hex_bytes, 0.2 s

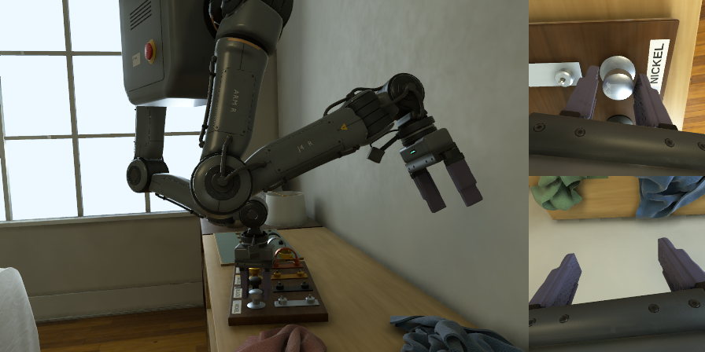R 329 121 714, 39 90 -20, -15 27 95, 94. L -31 391 998, 0 100 0, -98 0 18, 44. Base. Camera 448, 0 9 100, 100 3 0

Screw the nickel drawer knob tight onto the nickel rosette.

8008008008008008000007F98047FF7FE80831FF54800800800
